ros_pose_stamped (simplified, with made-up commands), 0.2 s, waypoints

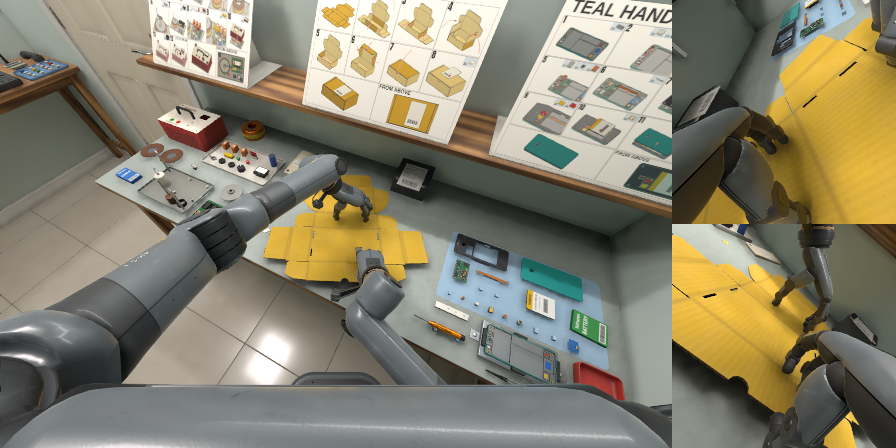R 413 -75 821, 10 -2 -100, 99 -3 10, 29, tips 17 14 108, 27 77 109, 6 44 75, -13 40 67. L 617 -48 818, 0 0 -100, -4 100 0, 75, tips 16 -2 123, 28 -95 125, 6 -92 123, -17 -94 121. Base. Head 0 54. Camera 116 1 1470, 59 0 -81, 0 -100 0
right_pose: {position: {x: 0.4132, y: -0.0752, z: 0.8212}, orientation: {x: 0.716, y: 0.697, z: 0.029, w: 0.039}}
right_gripper: {position: 0.0294}
right_thumb: {thumb_x: 0.0172, thumb_y: 0.0144, thumb_z: 0.1079}
right_index: {index_x: 0.0268, index_y: 0.0771, index_z: 0.1088}
right_middle: {middle_x: 0.0056, middle_y: 0.0435, middle_z: 0.0751}
right_ring: {ring_x: -0.0131, ring_y: 0.0404, ring_z: 0.0671}
left_pose: {position: {x: 0.6172, y: -0.0480, z: 0.8178}, orientation: {x: -0.022, y: 1.000, z: 0.001, w: 0.002}}
left_gripper: {position: 0.0750}
left_thumb: {thumb_x: 0.0162, thumb_y: -0.0018, thumb_z: 0.1233}
left_index: {index_x: 0.0280, index_y: -0.0949, index_z: 0.1247}
left_middle: {middle_x: 0.0056, middle_y: -0.0918, middle_z: 0.1233}
left_ring: {ring_x: -0.0168, ring_y: -0.0944, ring_z: 0.1210}
base: {forward: 0.0000, left: 0.0000, turn_left: 0.000}
head: {pan: 0.000, tilt: 0.949}

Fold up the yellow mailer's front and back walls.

right_pose: {position: {x: 0.4235, y: -0.0761, z: 0.8350}, orientation: {x: 0.716, y: 0.698, z: 0.010, w: 0.021}}
right_gripper: {position: 0.0267}
right_thumb: {thumb_x: 0.0169, thumb_y: 0.0170, thumb_z: 0.1068}
right_index: {index_x: 0.0268, index_y: 0.0769, index_z: 0.1088}
right_middle: {middle_x: 0.0056, middle_y: 0.0436, middle_z: 0.0754}
right_ring: {ring_x: -0.0131, ring_y: 0.0396, ring_z: 0.0666}
left_pose: {position: {x: 0.6150, y: -0.0439, z: 0.7997}, orientation: {x: -0.019, y: 1.000, z: 0.020, w: -0.004}}
left_gripper: {position: 0.0763}
left_thumb: {thumb_x: 0.0166, thumb_y: -0.0016, thumb_z: 0.1240}
left_index: {index_x: 0.0279, index_y: -0.0928, index_z: 0.1252}
left_middle: {middle_x: 0.0056, middle_y: -0.0940, middle_z: 0.1244}
left_ring: {ring_x: -0.0170, ring_y: -0.0941, ring_z: 0.1210}
